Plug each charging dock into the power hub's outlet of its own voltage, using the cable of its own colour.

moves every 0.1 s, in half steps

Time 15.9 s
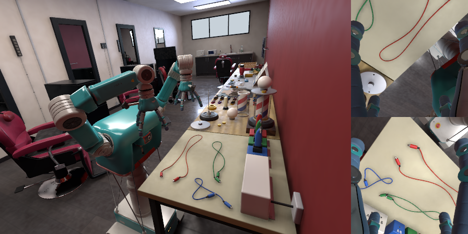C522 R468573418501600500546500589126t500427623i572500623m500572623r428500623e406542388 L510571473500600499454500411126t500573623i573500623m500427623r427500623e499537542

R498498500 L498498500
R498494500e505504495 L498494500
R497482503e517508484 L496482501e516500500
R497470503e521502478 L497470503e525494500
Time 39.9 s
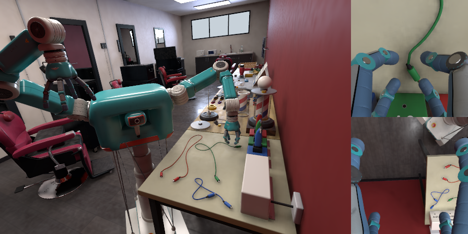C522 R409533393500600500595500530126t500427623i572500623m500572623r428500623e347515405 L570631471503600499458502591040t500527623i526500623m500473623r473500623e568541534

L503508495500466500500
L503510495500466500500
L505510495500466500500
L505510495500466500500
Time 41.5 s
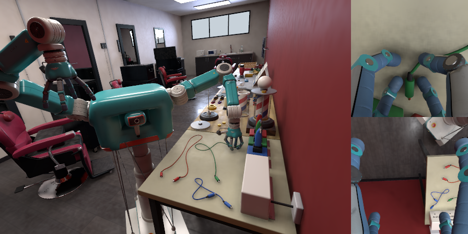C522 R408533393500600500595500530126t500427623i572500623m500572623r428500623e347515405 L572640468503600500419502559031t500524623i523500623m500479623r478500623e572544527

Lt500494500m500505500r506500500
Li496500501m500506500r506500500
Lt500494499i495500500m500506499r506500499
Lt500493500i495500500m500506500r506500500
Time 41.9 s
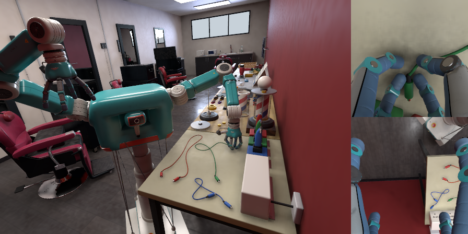C522 R408533393500600500595500530126t500427623i572500623m500572623r428500623e347515405 L572640468502600501419502559022t500520623i517500623m500485623r485500623e572544527

Li495500500m500506500r506500500
Lt500494500i495500500m500503500r505500500
Lt500493499i495500500m500500499
Lt500497499i495500500r503500499
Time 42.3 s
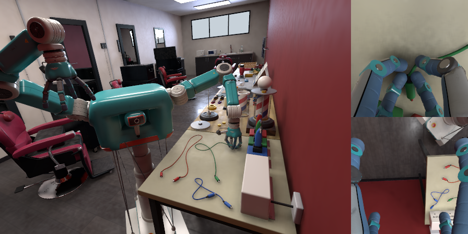C522 R408533393501600500595500530126t500427623i572500623m500572623r428500623e347515405 L571640468502600501419501559019t500519625i513500623m500486624r488500624e572544527

Lt500493497i495500497m500509496r508500496
Lt500488495i490500494m500516493r514500493
Lt500485493i486500491m500520490r518500490
Lt500487494i492500495m500517492r513500492
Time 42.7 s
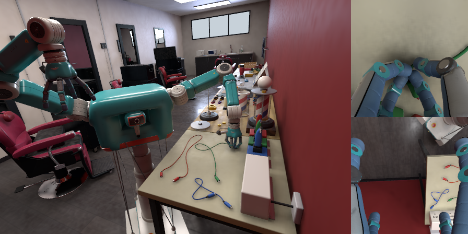C522 R408533393500600500595500530126t500427623i572500623m500572623r428500623e347515405 L572640468502600501419502559014t500516623i506500620m500488623r493500622e572544527

Li493500496m500517491r513500492
Lt500489494i491500494m500518490r514500491
hold
Li491500495
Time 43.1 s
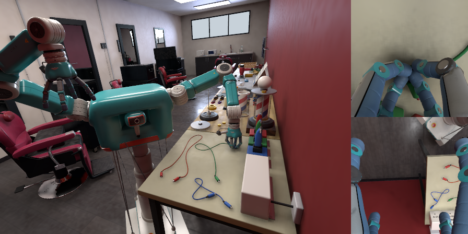C522 R408533393500600500595500530126t500427623i572500623m500572623r428500623e347515405 L572640468503600500419502559011t500513622i505500620m500489623r493500622e572544527

L502502501
L502490501
L500474502500502500500t500492496
L489458507500512500500t500496499i494500496m500516492r512500493
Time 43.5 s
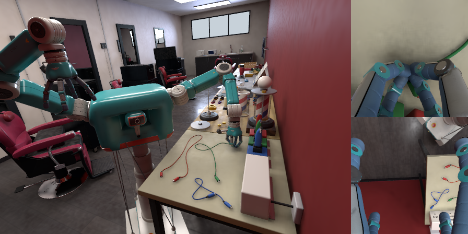C522 R409533392500600500595500530126t500427623i572500623m500572623r428500623e347515405 L572637468503600500420502560007t500509620i505500620m500489623r493500622e571543528

L480450511500520500500t500500501i499500499m500511495r507500496
L480458511500518500500t500501501m500509496r506500497
L485470508500514500500m500510495
L491484504500510500500t500499500i499500500r507500496
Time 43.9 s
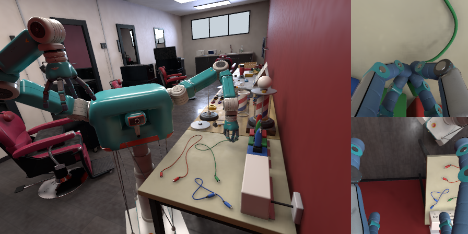C522 R409533393500600500595500530126t500427623i572500623m500572623r428500623e347515405 L568629470504600500428503569008t500510621i505500619m500488624r492500623e568540534

hold
hold
Lr508500496
Lm500511495
L502500501500508500500
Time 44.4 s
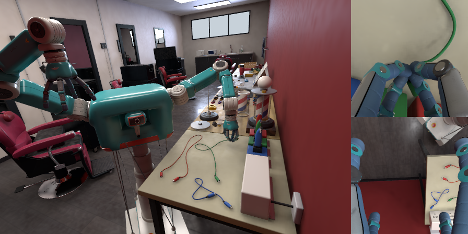C522 R409533393500600500595500530126t500427623i572500623m500572623r428500623e347515405 L568629470504600500429503570008t500510621i505500620m500488624r492500623e568540534

L505502505500518500500
L508504508500532498500e498504509
L513506509500544498500e498506509
L515510511500554498500
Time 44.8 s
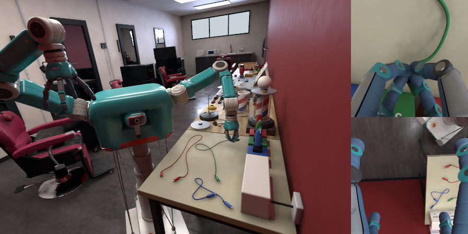C522 R409533393500600500595500530126t500427623i572500623m500572623r428500623e347515405 L570630471504600499447503584008t500510621i505500620m500488624r492500623e568541535

L519512512499560496500
L519510512497556497500
L515508511498550499500
L510506508498538499500
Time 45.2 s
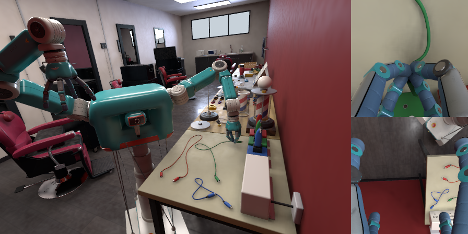C522 R409533393500600500595500530126t500427623i572500623m500572623r428500623e347515405 L574633474505600496485505599008t500510621i505500620m500488624r492500623e567540537

L507502504500524498500
L505500503500512498500
hold
hold
